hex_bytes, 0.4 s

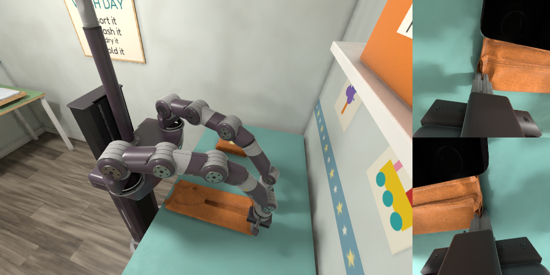R 216 866 420, -8 100 3, 95 8 -31, 5. L 257 865 545, -9 100 2, -95 -9 31, 4. Base. Camera 1662, 0 63 78, 100 0 0

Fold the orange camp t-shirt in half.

7F776F68F7D17F981DFFF8028916A08527DA7FEFFF800800800
